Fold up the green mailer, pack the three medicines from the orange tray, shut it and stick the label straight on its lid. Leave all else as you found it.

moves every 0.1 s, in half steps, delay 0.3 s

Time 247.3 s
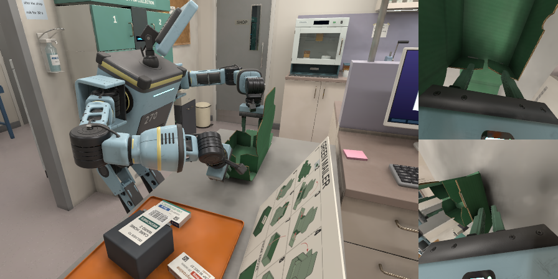C523 R516613439528574561470567432015e423567398 L549608516501600500409501541061e534554592

R532474568483500506500e561462525
R533484566479500509500e567464531
R531494561476500512500e570464537
R524504551474500512500
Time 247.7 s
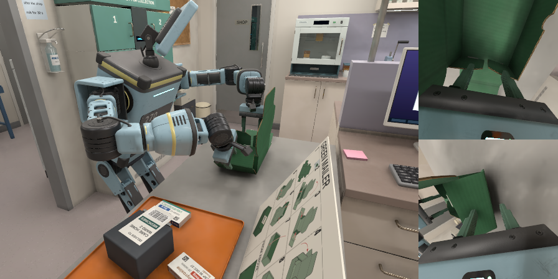C523 R521605452525578557468562428050e432562400 L549608516500600500409500541061e534554592

R515502529483500506500
R507502511
hold
hold
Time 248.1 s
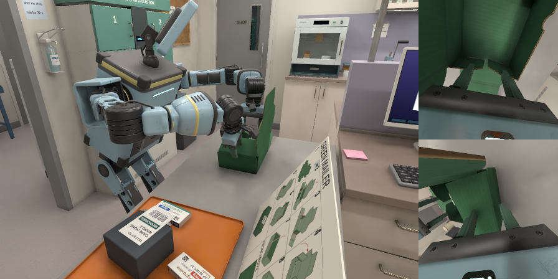C523 R527603465519589542464546419050e446554408 L549608516500600500409500541061e534554592

R507512509488500504500
R510524519476500506500
R509534521470500501500
R506540513470500493500
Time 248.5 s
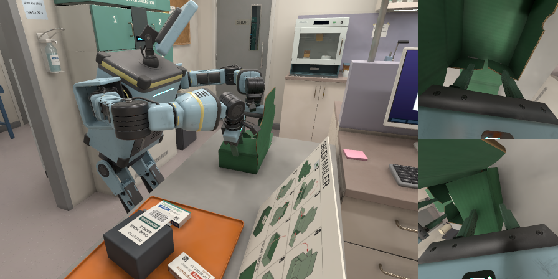C523 R527603466518590540464544418050e448553409 L549608516501600500409501541061e534554592

R504542506468502488500
R506540502464504482500
R510540497463506480500
R512540492463506478500
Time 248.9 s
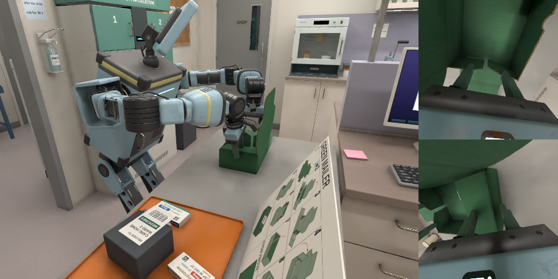C523 R529609470518596522464528411050e454550414 L549608516501600500409501541061e534554592

R519534484466506481500e523490524
R521524478473506486500e521490523
R517514483486504493500e512496513
R507506492494502498500e503500503
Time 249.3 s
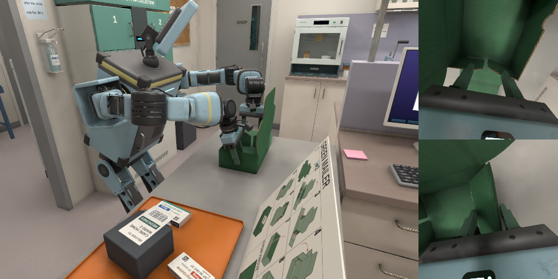C523 R530617469533594496463509408050e459548418 L549608516501600500409501541061e534554592

hold
hold
R497502490500500500460
R496502483500500500460
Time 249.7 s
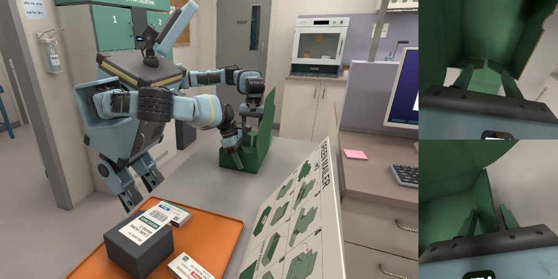C523 R533621467539591483460500408051e462547421 L549608516500600500409501541061e534554592

R496502483500500500460
R498502489499502502467
R502504501500500500500
R504506508
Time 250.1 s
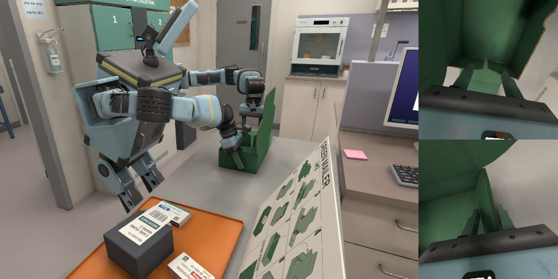C523 R533621465539591484460500408032e461547420 L549608516500600500409501541061e534554592

hold
hold
hold
hold
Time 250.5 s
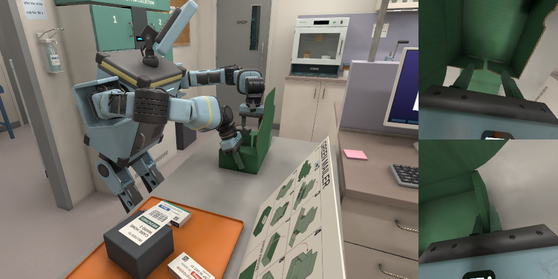C523 R532621463539591483460500408008e460548419 L549608516501600500409501541061e534554592

hold
R502510507
R502518507
R502526507
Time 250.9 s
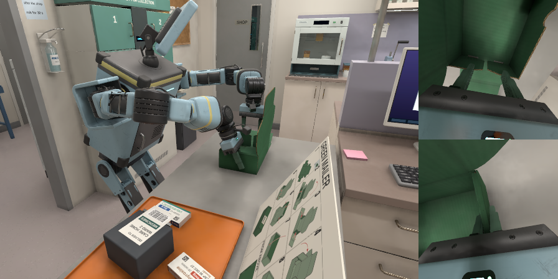C523 R532621463539591483460500408008e460548419 L549608516501600500409501541061e534554592

R502532507
hold
hold
R502536507499500502505
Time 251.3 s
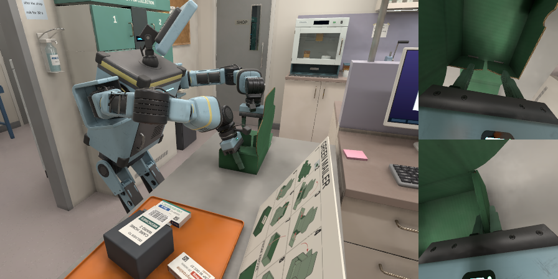C523 R532622463539591483460500408008e460548419 L549608516501600500409501541061e534554592

R502540507
R502542507499500502505
R502544507
hold
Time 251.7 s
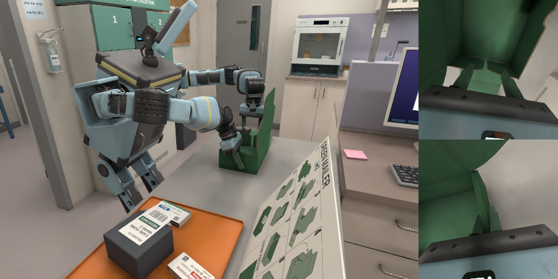C523 R532622463539590483460500408009e460548419 L549608516501600500409501541061e534554592

hold
R504538506499500497505
hold
hold
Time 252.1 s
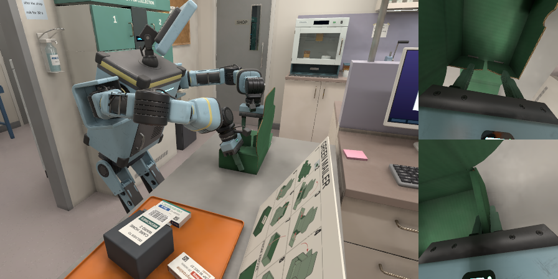C523 R532623463538591484460500408009e460549419 L549608516501600500409501541061e534554592

R504540506
R504544506
hold
hold
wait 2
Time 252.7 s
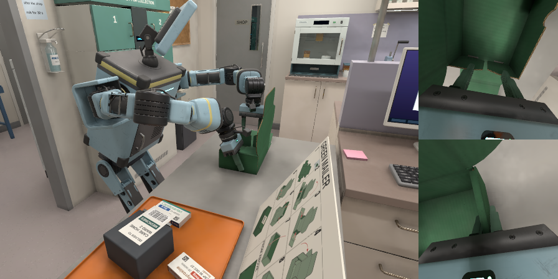C523 R532623463538591484460500408009e460549419 L549608516501600500409501541061e534554592

R504544506499500497510
R504544506499500497507
hold
hold
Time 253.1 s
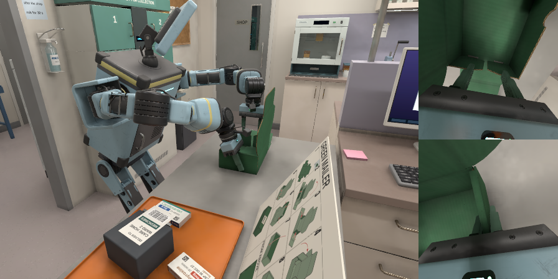C523 R532623463538591484460500408009e460549419 L549608516501600500409501541061e534554592

hold
hold
hold
hold
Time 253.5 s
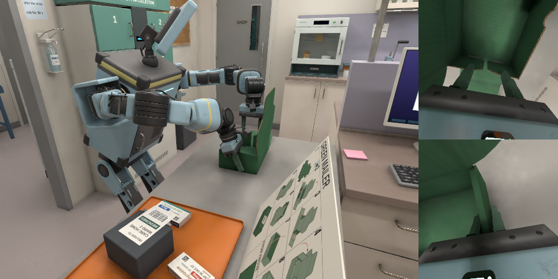C523 R532624464537592486461502408016e460550419 L549608516501600500409501541061e534554592

R504540501493502497484 L497484518499494502460
L498460540499484502460
R504530500 L516460555500462500462
R506520502 L533482561500440500500e495484554
R506512502 L541496562502430501500e493488553
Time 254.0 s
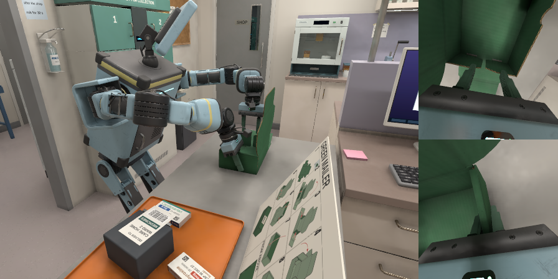C523 R532624464537592486461502408010e460550419 L548605519500600500407500538047e534553593

R506508502 L540498564502430501500
R506506502 L538502563500430500500
L538502563500428500500
R502508501498502495500 L539502561499430502500
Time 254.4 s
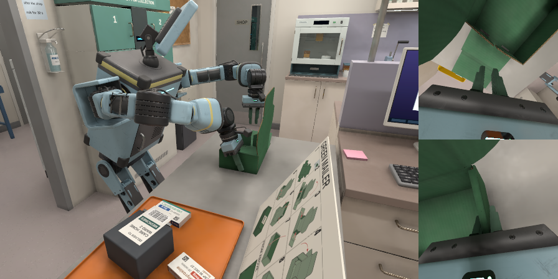C523 R532624464536592485461500408009e460549419 L554601532500600500400500495016e533550605

L539504561501430503500e489498541
L537512561502430501500e490502537
L535524560502430501500e491510535
L529550554500436500500e492522533
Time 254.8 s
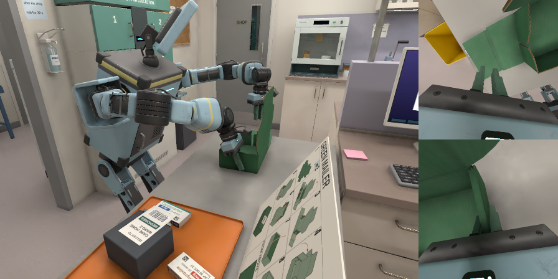C523 R532623464538591484461500408009e460549420 L562600545500600499416500446016e531551615

L523566543500446500500e491524529
L512550526500468500500
L505520508
hold
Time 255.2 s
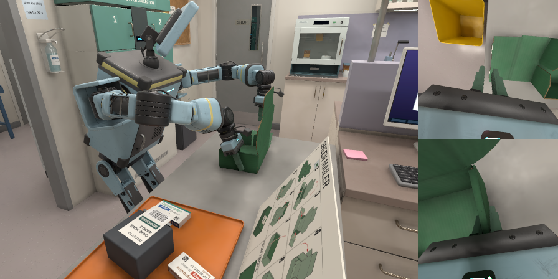C523 R532623464538591484461500408009e460549419 L569608557500600500452500412016e529552623

hold
hold
hold
L498504499
hold
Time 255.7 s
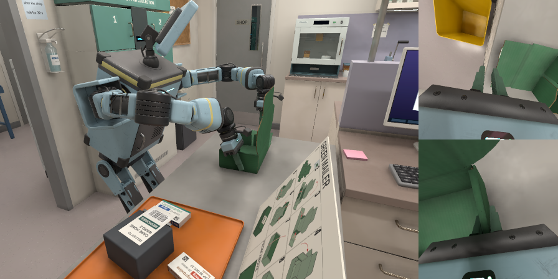C523 R532623464537591484461500408009e460549419 L570612560500600500460500408016e529555625

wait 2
L499534504
L495564507502498501500
L496568505
L498548499
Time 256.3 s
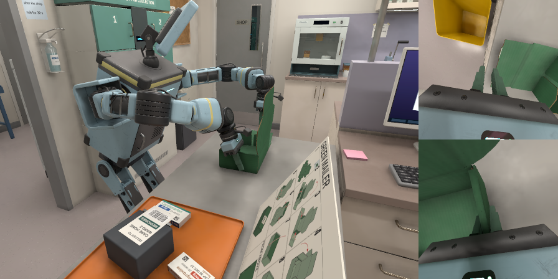C523 R532623464537591484461500408009e460549419 L570612560500600500460500408016e529555625

L495526492
L492508486496500500500
L494496483478500509500
L494490483457500518500
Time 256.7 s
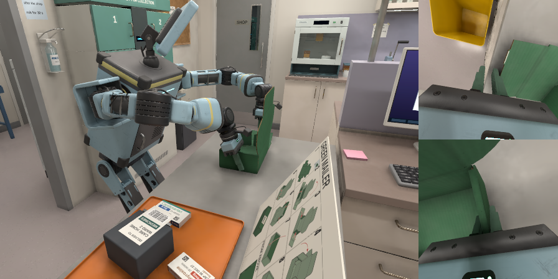C523 R532623464537592484460500408009e460549419 L569624560500600500461500408016e529560625

L489484477442500525500e479522545
L488480470436500528500e478526541
L486478463439500526500e483532528
L485480460447500523500e487534519
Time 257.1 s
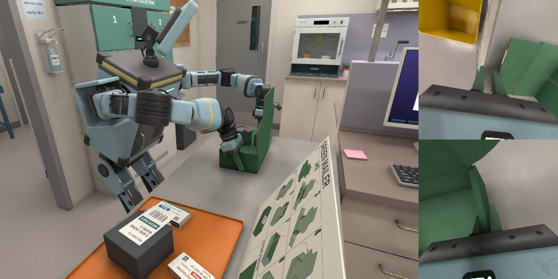C523 R532623464537592484460500408009e460549420 L568624557493599485461483409015e527563629

L485486460465500515500e493524506
L486490463482500508500e499512497
L485480465492500504500
L486470469
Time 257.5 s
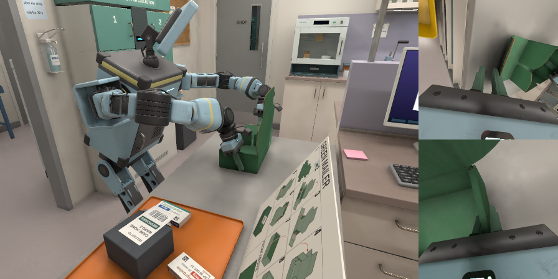C523 R532623464537592484460500408009e460549419 L564620550476580445468440426016e524569635

L492476482
hold
hold
hold
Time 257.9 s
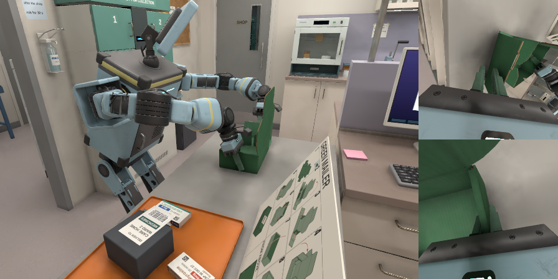C523 R532624464537592484460500408009e460549420 L562615544474574438471433432016e524569635

L493480474505502498534
L485460449508502496500
L477456436510502495500
L473468435513500494500e520470458
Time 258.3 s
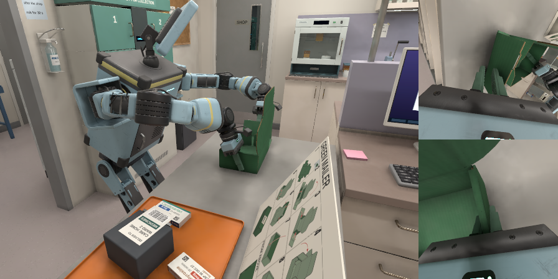C523 R532623464537592484460500408009e460549419 L561614543474574438471433432016e524569634

L471478434518500492500e525466445
L473488435522500491500e523466438
L476498440525500490500e521468433
L479504447528500487500
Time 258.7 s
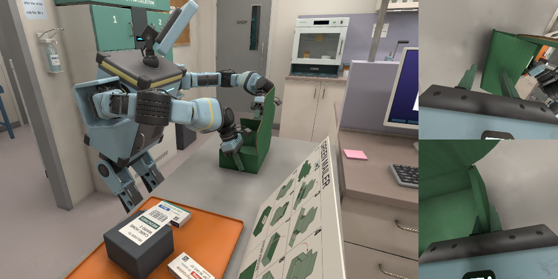C523 R532623464537592484460500409009e460549420 L556605530476580445468440427050e528564627

L484518462527500485500
L488526474526500482500
L491536484521500478500
L495540490516498474500
